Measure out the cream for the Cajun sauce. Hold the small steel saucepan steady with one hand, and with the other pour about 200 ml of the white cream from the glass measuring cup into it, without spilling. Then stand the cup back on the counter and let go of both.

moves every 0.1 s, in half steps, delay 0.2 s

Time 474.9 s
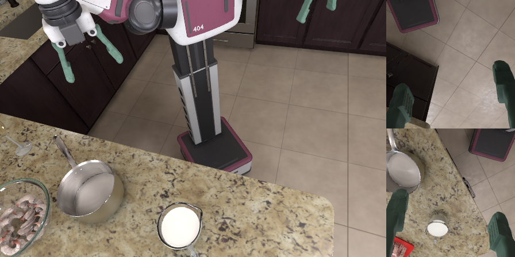C554 R432586359500600500590500543100e395547406 L582615432500600500590500543100e595545489

hold
R500504500e500504500 L500504500
R500516500e500516500 L500516500e500516500
R500530500e500530500 L500530500e500530500
R500542500e492554490 L500540500e500540500
R500550500e479582470 L500550500e502542498
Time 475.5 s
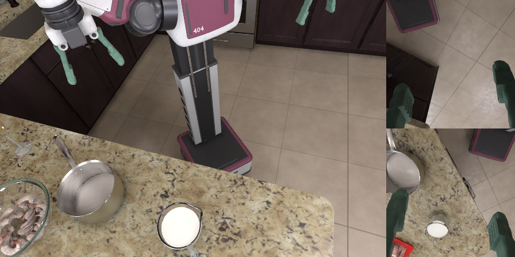C554 R432589359500600500590500543100e395548406 L582617432500600500590500543100e595547489

R498550500e485574475 L500550500e500542498
R498546500e496552491 L498544498e500542500
R498544502e500544498 L500542500e500542500
R500542502e500542500 L502544502e500544500
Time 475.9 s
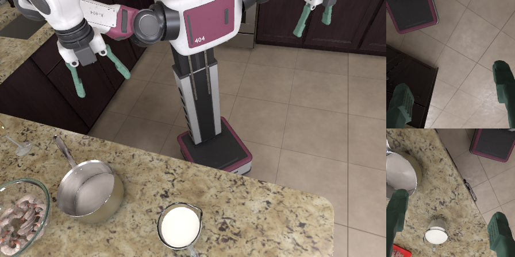C554 R432599358500600500590500543100e392563401 L582628432500600500590500543100e595556488

R500544502e500542500 L502544502e500544500
R500544502e500544498 L500544500e500542500
R500542500e502540502 L498542498e500542500
R498534500e513512525 L498532500e500542502
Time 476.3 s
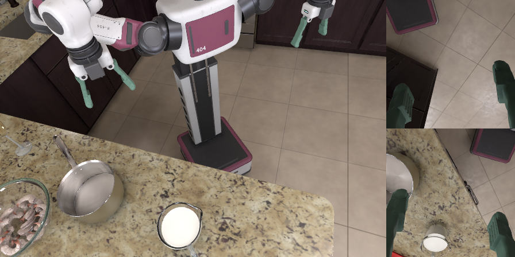C554 R432609359500600500590500543100e392573401 L582638433500600500590500543100e595566488

R498520500e522488533 L500518500e499532504
R502506502e513490517 L502506502
L502502502
hold
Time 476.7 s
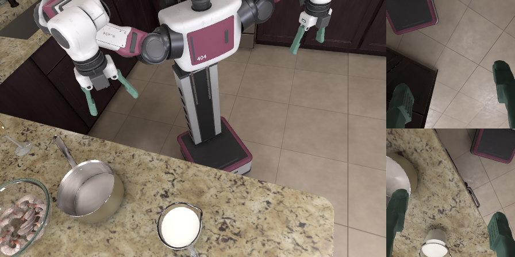C554 R432616358500600500590500543100e395576405 L582644432500600500590500543100e595575489

hold
hold
R505512487496498501500
R510526471489494502500
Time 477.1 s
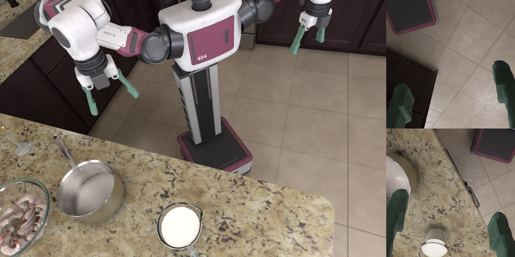C554 R432616358500600500590500543100e395576406 L582644432500600500590500543100e595575489

R518548449481486504500
R524566427475478505500
R532574421470470506500
R539574424466462508500
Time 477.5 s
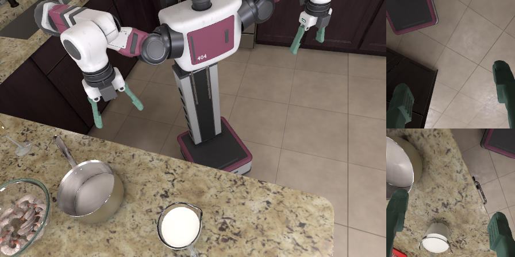C554 R434624350498599490587507549100e396576403 L582644432500600500590500543100e595575489

R545564435466458506500
R549554444466456506500
R550542451468454506500
R553530457468454508500
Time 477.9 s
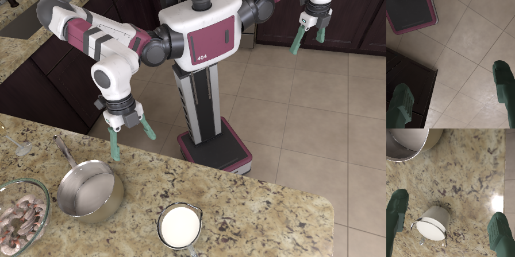C554 R442639334498594467568526568100e402572399 L582644432500600500590500543100e595575489

R550518461469458512500
R544510464469462514500
R537508466468464516500
R532508472470466517500
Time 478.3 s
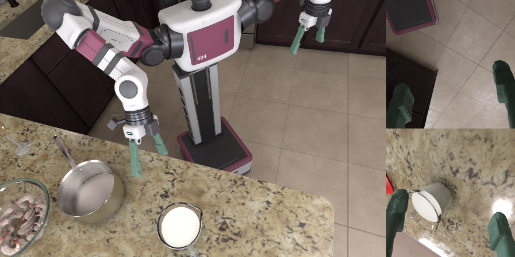C554 R453645325504585447540547578100e410569393 L582644432500600500590500543100e595575489

R526512481471464515500
R525518488471462513500
R524524503474460509500
R523526517477458506500
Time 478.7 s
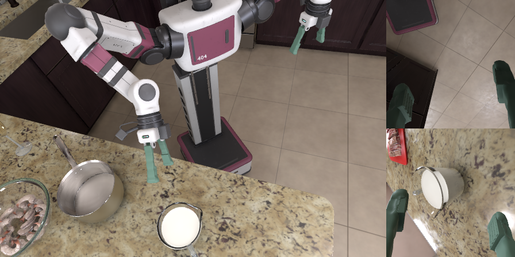C554 R460648320510572431512568573100e412571387 L582644432500600500590500543100e595575489

R524526533477454502500
R524524545478452498500
R524516554476452495500
R524506558474450495500
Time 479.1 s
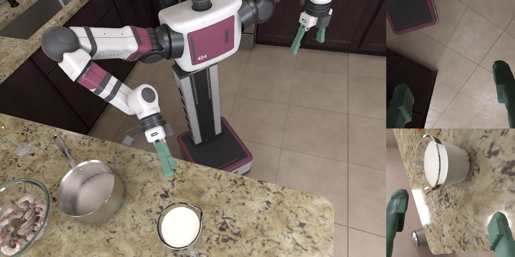C554 R465654325531560426487580559100e404583383 L582644432500600500590500543100e595575489

R522500557474450495500
R522496553474452497500
R522498545473454501500
R520502534474454507500
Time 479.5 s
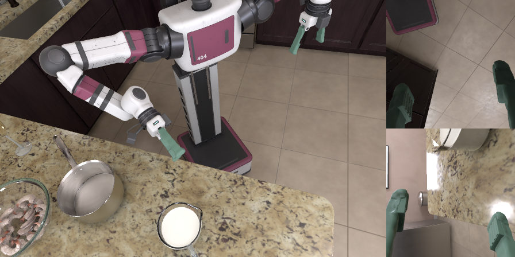C554 R470655337559544432472590534100e389600389 L582644432500600500590500543100e595575489

R517510518475454513500
R512518500476456520500
R502526478480462529500
R496528458485468536500
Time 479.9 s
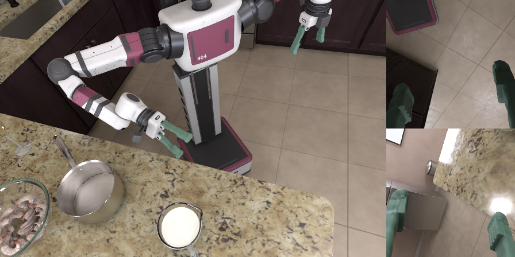C554 R474656344577537448459591504100e381616398 L582644432500600500590500543100e595575489

R487526440488478540500
R476522424491486545500
R467516416491494549500
R465510416486500550500
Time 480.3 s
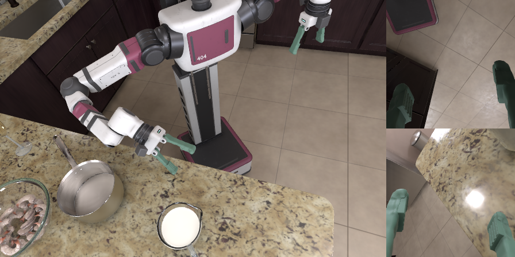C554 R472662333574553459437575483100e383632393 L582644432500600500590500543100e595575489

R470512423480502551500
R476516434476500550500
R484520446473498546500
R492520458471494543500
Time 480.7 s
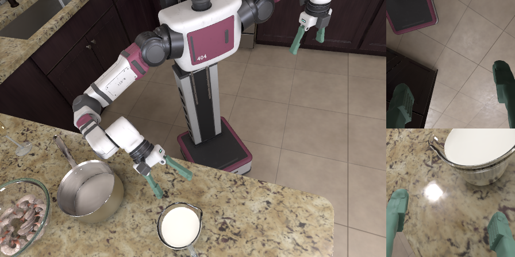C554 R465665315551572452414544475100e393641381 L582644432500600500590500543100e595575489

R498516469474494538500
R501512476478494530500
R499508484484496521500
R500504490489498512500
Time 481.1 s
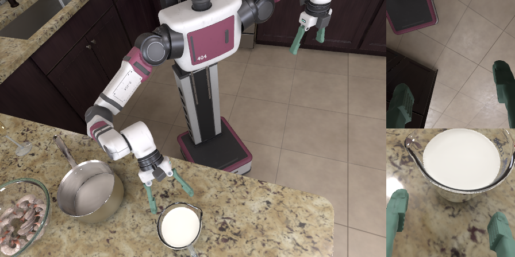C554 R463669306531574440407511466100e402648374 L582644432500600500590500543100e595575489

R501502496495498505500
hold
hold
R503508493
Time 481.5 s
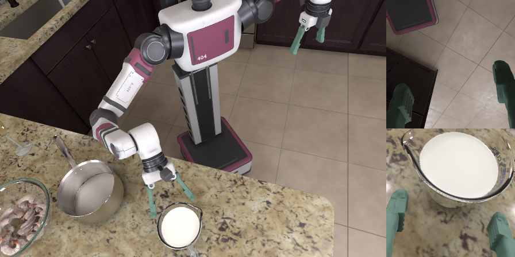C554 R464670304526572436407500463100e405651373 L582644432500600500590500543100e595575489

R508516481
R512522472
R513526466
R514528468
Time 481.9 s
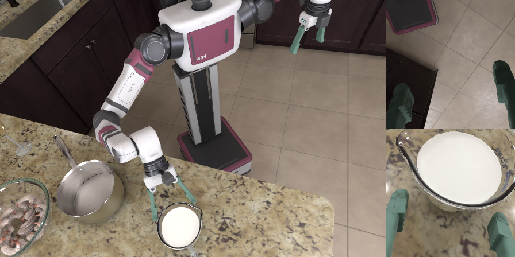C554 R465673301526572436407501463100e407653373 L582644432500600500590500543100e595575489

R511524474
R508516481
R504510489
R501504494
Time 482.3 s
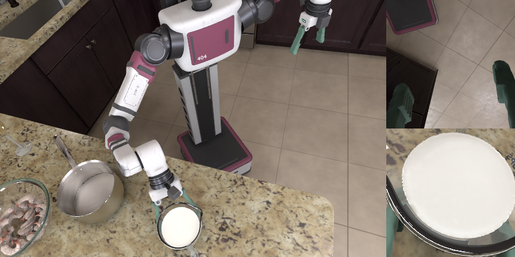C554 R467678294526572436407501463100e413658371 L582644432500600500590500543100e595575489

hold
hold
R502500500500500502486
hold
hold
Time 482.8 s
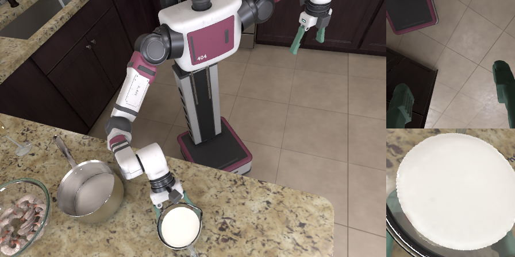C554 R468679293526572436407501463100e415658370 L582644432500600500590500543100e595575489

hold
hold
R500498500
hold
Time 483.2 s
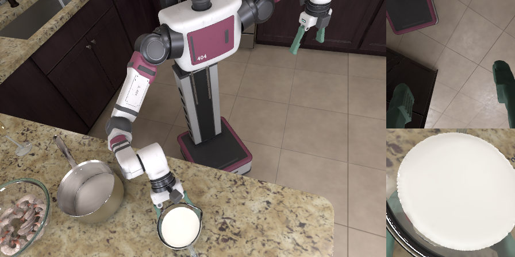C554 R468679293525572436407500463096e415659370 L582644432500600500590500543100e595575489

hold
hold
R500498498500502500490
hold
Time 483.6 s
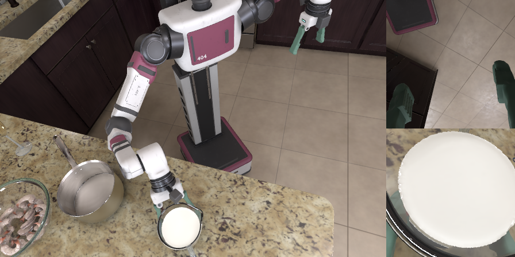C554 R468679293526572436407500463092e415659370 L582644432500600500590500543100e595575489

R500498500
hold
hold
hold
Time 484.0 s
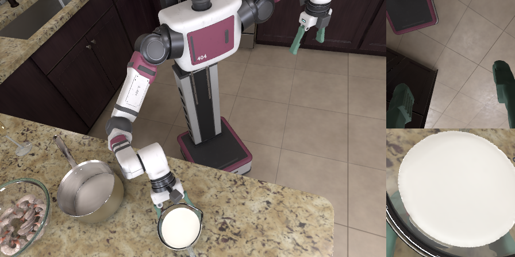C554 R468679293525572436407500464092e415659370 L582644432500600500590500543100e595575489

hold
hold
R504498503500498500500
R511498506500494500500
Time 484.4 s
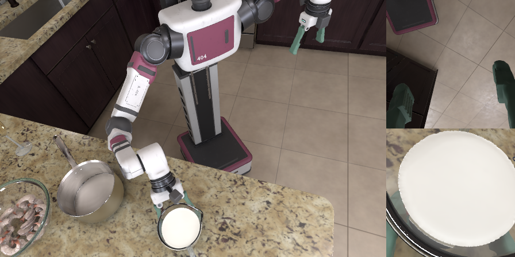C554 R468679293525572436407500464092e415659370 L582644432500600500590500543100e595575489

R522498510500488500500
R533498517500484500500
R543496522498480500500
R552496526498476502500
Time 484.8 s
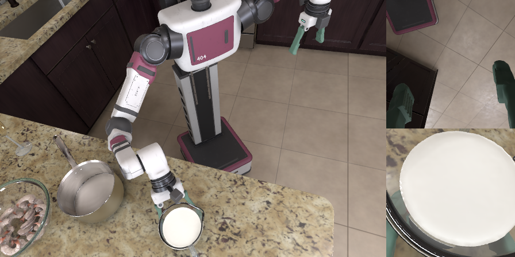C554 R469680294528572437408501460092e416659370 L581644432500600500590500543100e595575489

R554496527500474502500
R533496517500484500500
R511496508500494498503
R499498504500498500500
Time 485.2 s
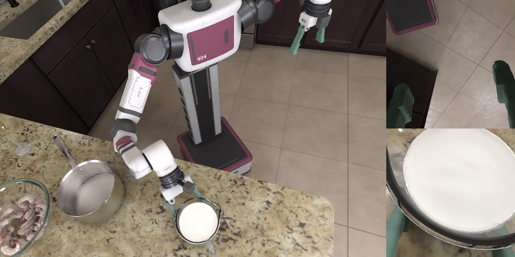C554 R479680298537572442416500446083e419662370 L582644432500600500590500543100e595575489

hold
R500500500
hold
hold
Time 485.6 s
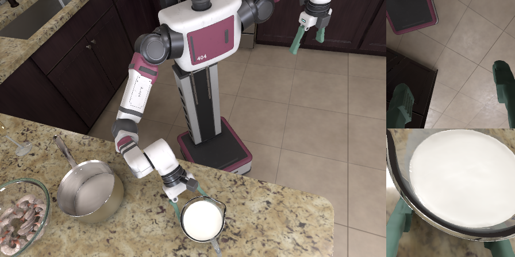C554 R480679299539572443418500443083e419662370 L582644432500600500590500543100e595575489

hold
hold
hold
hold
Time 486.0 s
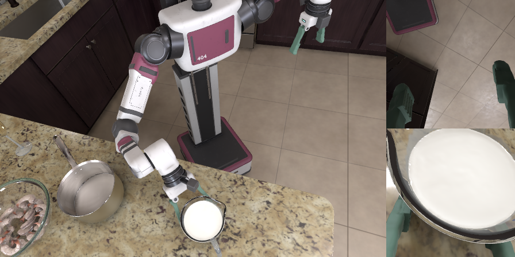C554 R481679299539572443418500443086e420662370 L582644432500600500590500543100e595575489

hold
hold
hold
hold
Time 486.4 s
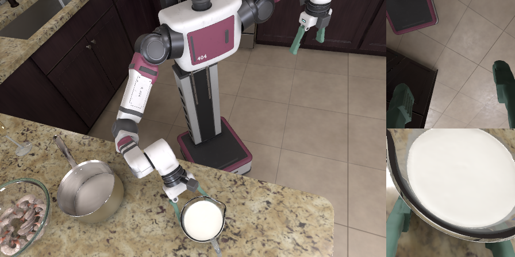C554 R480679299539572443417500444086e420662370 L582644432500600500590500543100e595575489

hold
hold
hold
hold
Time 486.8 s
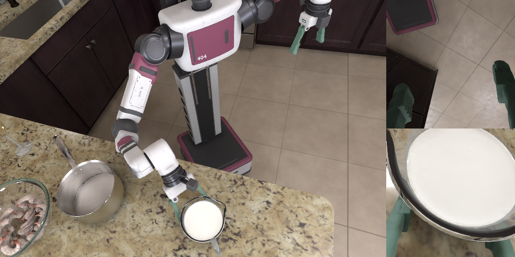C554 R480679299539572443417500444086e419662370 L582644432500600500590500543100e595575489

hold
hold
hold
R500500500500500500509
